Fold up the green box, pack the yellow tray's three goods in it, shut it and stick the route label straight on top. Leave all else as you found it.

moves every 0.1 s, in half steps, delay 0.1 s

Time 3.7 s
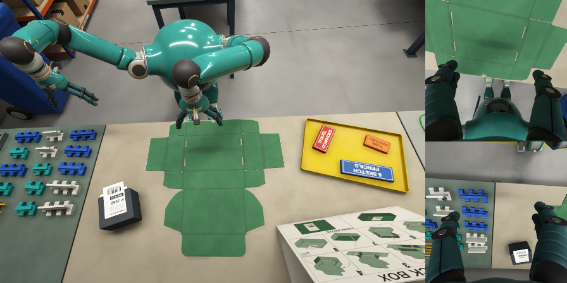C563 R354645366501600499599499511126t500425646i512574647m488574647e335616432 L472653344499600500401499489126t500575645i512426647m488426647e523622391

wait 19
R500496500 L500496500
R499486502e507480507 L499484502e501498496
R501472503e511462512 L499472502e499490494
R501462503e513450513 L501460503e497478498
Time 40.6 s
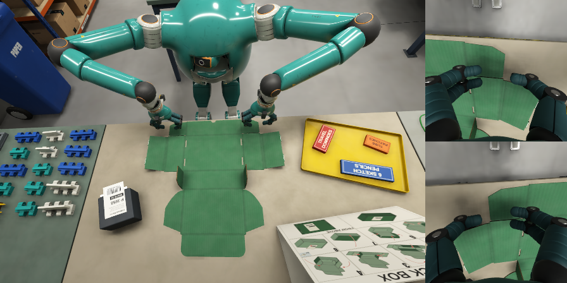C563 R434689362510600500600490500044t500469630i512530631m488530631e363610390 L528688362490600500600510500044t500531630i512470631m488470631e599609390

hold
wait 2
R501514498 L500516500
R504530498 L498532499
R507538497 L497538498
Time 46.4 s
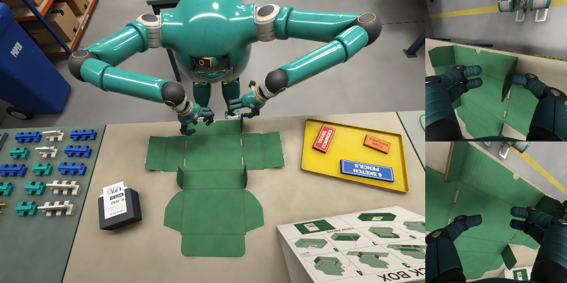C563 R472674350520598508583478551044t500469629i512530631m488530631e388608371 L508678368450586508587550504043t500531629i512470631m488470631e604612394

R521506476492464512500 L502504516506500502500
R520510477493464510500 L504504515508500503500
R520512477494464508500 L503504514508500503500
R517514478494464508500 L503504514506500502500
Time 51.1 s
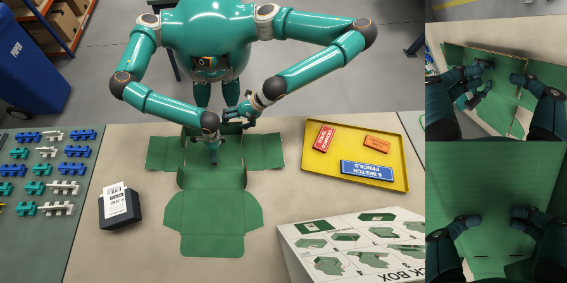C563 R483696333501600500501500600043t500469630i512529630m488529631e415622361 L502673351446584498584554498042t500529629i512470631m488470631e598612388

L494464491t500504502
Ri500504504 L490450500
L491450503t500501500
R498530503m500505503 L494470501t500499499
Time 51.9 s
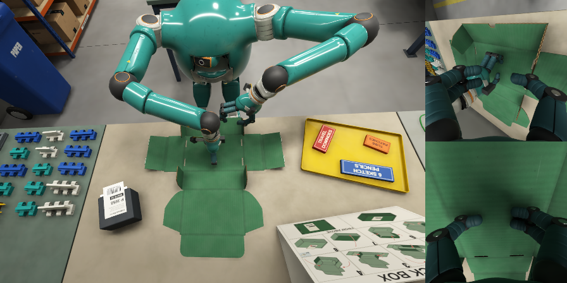C563 R483696333501600500501500600043t500470630i512530630m488530630e415622361 L500662350446584496584554497044t500532630i512470631m488470631e597608388

L519488489512490501500t500502501i500496502m500496502
L537474481524480500500t500506507i500488513m500488513
Rm500505504 L543470479530474499500t500518515i500480515m500480515
L541472479530474499500t500525514i500477512m500477512e503488509
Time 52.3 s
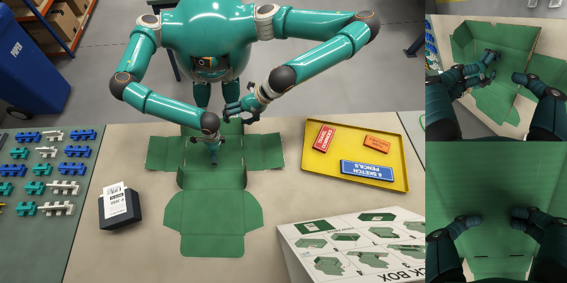C563 R483696333500600500501500600043t500469629i512530630m488530630e415622361 L505658348446584500584554512056t500535634i512462639m488462639e598607389

L537478477530474499500t500526508i500475505m500475505e499488504
Rm500506504 L532486474528474497500t500523502i500484502m500484502
Ri500505505 L525496471527474499500i500488500m500488500
Rt500498502 L520506467527472499500
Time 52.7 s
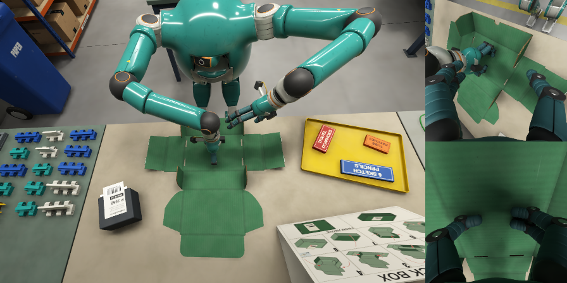C563 R483696333501600500501500600043t500469629i512530630m488530630e415622361 L513654343446584508579547539115t500567646i512435647m488435647e598605390

L515514464527472499500t500503500
L511520462527472499500t500501500
L510526461526472501500
L508526460524470500500
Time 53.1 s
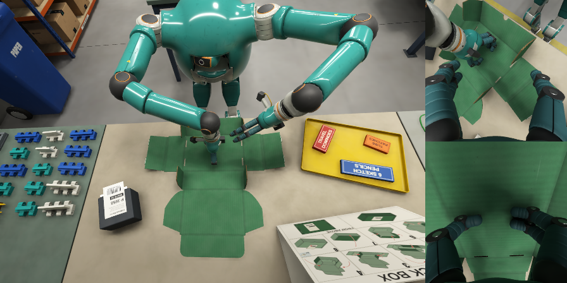C563 R483696333501600500501500600043t500469629i512530630m488530630e415622361 L516656336444582513569536563124t500571646i512430647m488430647e596607387

L507526461526470498500
Rm500507504 L507526461526472498500
Ri500506505 L507526461524472500500e480510479
L505526460524472500500e477510477
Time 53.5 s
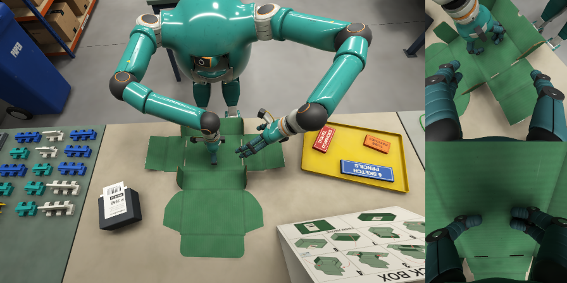C563 R483696333500600500501500600043t500469629i512530630m488530630e415622361 L517662328442579516553522582124t500571646i512430647m488430647e592611382

L507526461526470501500e476514474
L508526460527470499500
L508526460524472500500e478528478
L507528461524472500500e483544479
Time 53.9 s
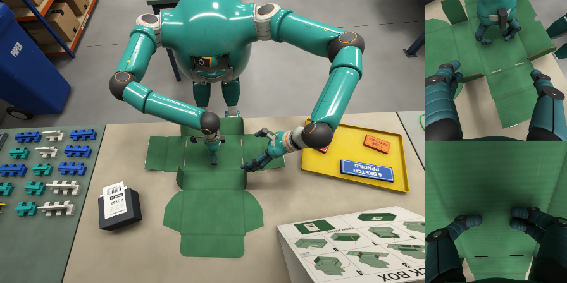C563 R483696333500600500501500600043t500469629i512530630m488530630e416622361 L518667320438576519533504594124t500571646i512430647m488430647e587613377

L505526460524470500500e481546478
Rt500497502 L504528459526472498500e473538479
Rm500508504 L495538461526472498500e466542475
L485548461524474500500e461550476
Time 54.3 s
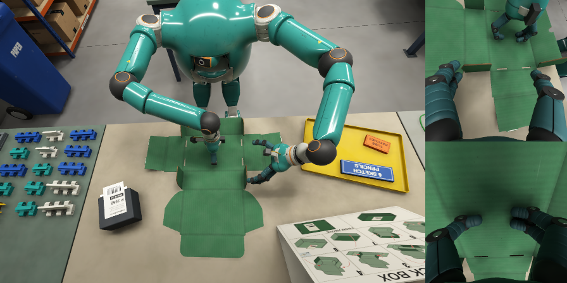C563 R483696333500600500501500600043t500469629i512530630m488530630e415622361 L519672312434573519513485598124t500571646i512430647m488430647e582622372

Ri500507505 L471554468514482500500e461550476
L461554479e465538481
L473534489500498500500
L492512494
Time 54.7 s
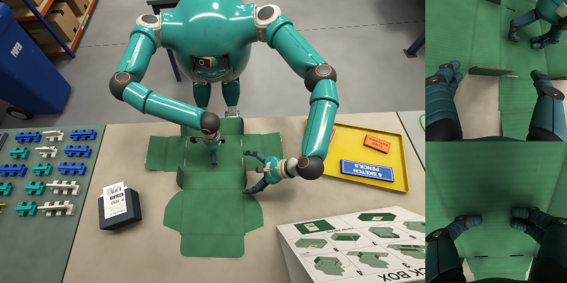C563 R483696333501600500501500600043t500469629i512530630m488530630e415622361 L513683306432571519502476597124t500571646i512430647m488430647e573632367

Rt500496502 L499502497
hold
hold
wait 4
Rm500509505 L504504508
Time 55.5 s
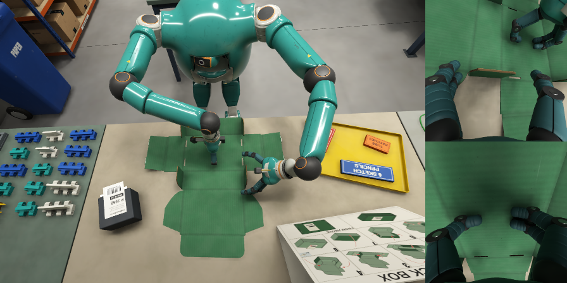C563 R483696333501600500501500600043t500469629i512530630m488530630e415622361 L512683306432571519502476597124t500571646i512430647m488430647e573633366

L508504517502502501500
L508502520
L504500519500502500500
L505490521497508501500
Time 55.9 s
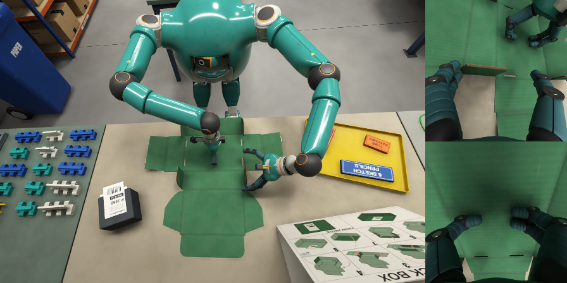C563 R483696333501600500501500600044t500469629i512530630m488530630e415622361 L513683310432571519503476597124t500571646i512430647m488430647e577633368

L506480523493516503500
Rt500496502 L509478523491520503500
Ri500507505 L512480522491520503500
L509482526489518505500i500504501
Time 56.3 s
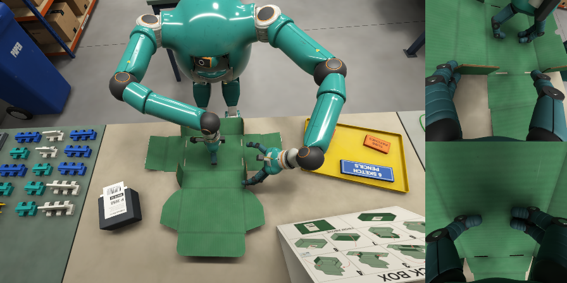C563 R483696333501600500501500600044t500469629i512530630m488530630e415622361 L515680315433571523514482597126t500571646i512426645m488427646e581631371

L509484530491516506500i500506502
L508488534492514509500m500506502
L506492538494512513500i500507502m500509503e531496521
L505500539496510517500i500508502m500512504
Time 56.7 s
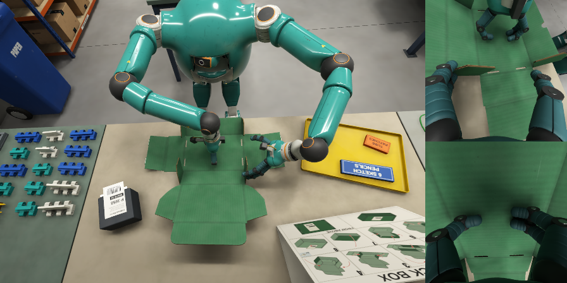C563 R483696333501600500501500600044t500469629i512530630m488530631e415622361 L517676321432570524524490597126t500571646i512427646m488422644e587629374

L504506541498510521500m500515505
Rm500509504 L503514543497508522500i500507502m500517506
L499522545497506522500m500521507
L495528550500502522500i500506502m500523508
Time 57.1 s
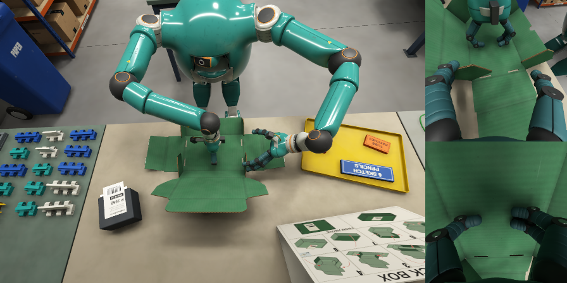C563 R483696333501600500501500600044t500469630i512530630m488530631e415622361 L519675329423560521528501596126t500571646i512430646m488419642e595631381

L494536549502500518500m500526508e531538536
L494542537505500511500m500528508
L498540521504500505500
L501542513m500504501
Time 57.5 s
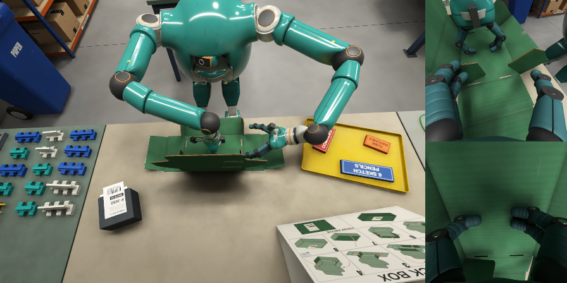C563 R483696333501600500501500600044t500468630i512530630m488530631e416622361 L517679337416551518526509596117t500571646i512432647m488443649e603636389

L503544509m500489498
Rm500510504 L505536503508498496500i500497500m500485497
Ri500508504 L506534499511498495500i500497501m500486497
Rt500498501 Li500499501m500487496
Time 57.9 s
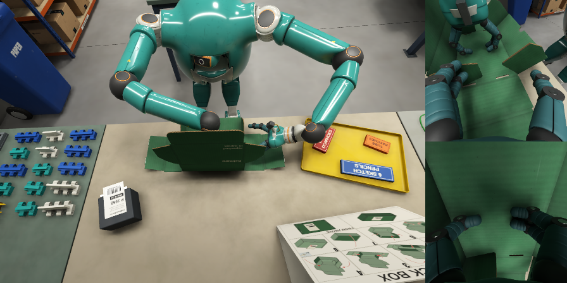C563 R483696333501600500501500600045t500468630i512530630m488530631e416622361 L517681340415549518527512596119t500571646i512432647m488439649e604638391

Lm500487496
Li500501500m500488496
Lm500488496
Lm500488496
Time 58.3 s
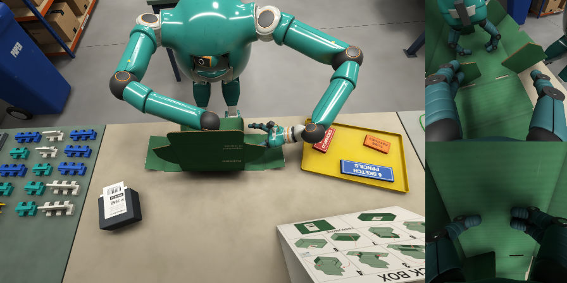C563 R483696333501600500501500600045t500468629i512530630m488530630e416622361 L517681340415549518528513595122t500571646i512430647m488434648e604638391

Rt500499501i500509504 L506530494m500488496
Ri500509504 L506530502m500487496
Ri500509505 L508528503m500487495
L507528500i500506502
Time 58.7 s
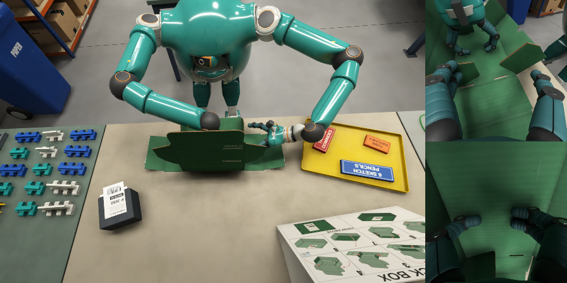C563 R483696333501600500501500600045t500468629i512530630m488530630e416622361 L517682341415549518528513595126t500571646i512426645m488430647e605638392

hold
Li500509503
Li500511504
R498506503 L506526492i500512504m500492497
R498464503t500499501 L506526487i500513504
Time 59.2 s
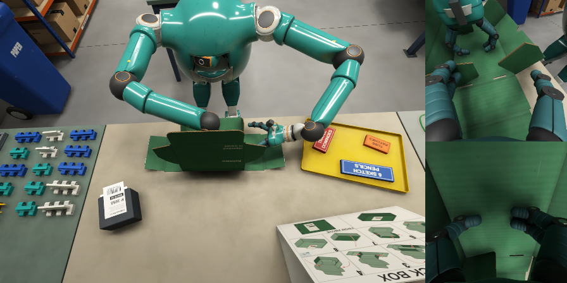C563 R483696333501600500501500600045t500468630i512530631m488531631e416622361 L517682341415549518527513595126t500571646i512425645m488429646e605638393

R499422502t500501500 L506526487i500513504
R502396501i500497498m500496498e493440510 L507528490i500512504
R510418524493500500500i500493496m500492497e495442511 Li500512504
R526458561483500500500i500493496m500492497e498452511
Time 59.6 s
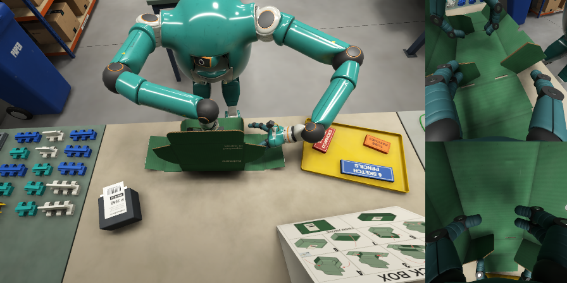C563 R483679334500600499501501600050t500469630i512536634m488537633e414615362 L517682340415549518528513595124t500571646i512428646m488432647e605638392

R536488587476500500500m500495498e510460509 Li500512503m500488496
R540498595473500501500t500500499e528460509
R540504597474502502500e543464507 Li500512503
R540502597474502499500e561466510 Lm500487495
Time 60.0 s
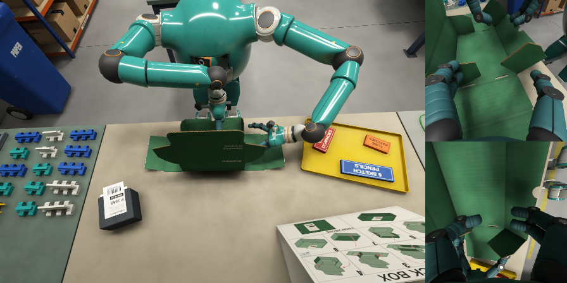C563 R491676353500598480501520598045t500469629i512531631m488530631e416605364 L517681340415549518528513595123t500571646i512429646m488432647e605639392

R530504573481502499500
R514504533493500500500 Lm500486495
Lm500486495
hold
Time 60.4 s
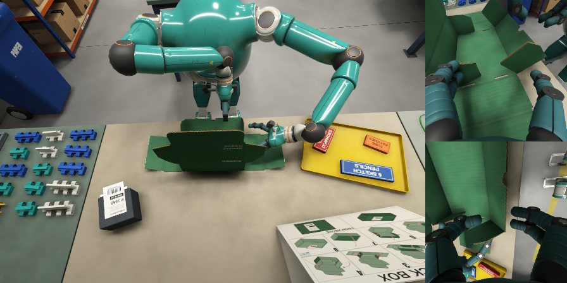C563 R496676366500595469501531595044t500469629i512531631m488530631e426600366 L517681340415549518527513595123t500571646i512429646m488432647e605638392

Li500513504m500485495
hold
Lm500484494
R503504492
R503506492 Lm500484493
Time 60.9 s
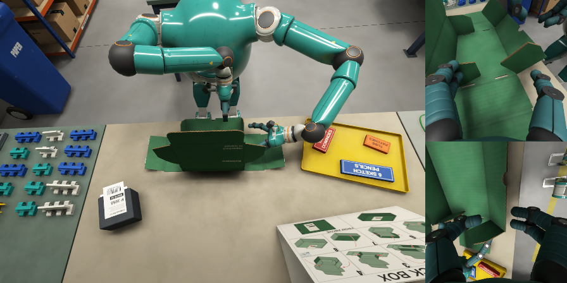C563 R496676366500595469501531595044t500469629i512531631m488530631e426600366 L517681340415549518528513595124t500571646i512429647m488432647e605638392

Li500514503
Lm500483493
hold
R499504497 Lm500483493
R501530503 Li500515504m500482493
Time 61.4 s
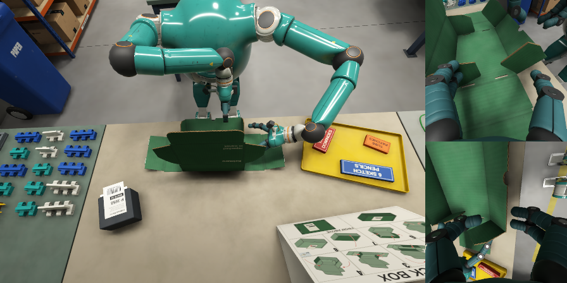C563 R496676366500595469501531595044t500469629i512531631m488530631e426600366 L517681340415549518528513595124t500571646i512429646m488432647e605638392

R501560506
R501568498
R501558484 Lm500482492
R502528465 Li500516504
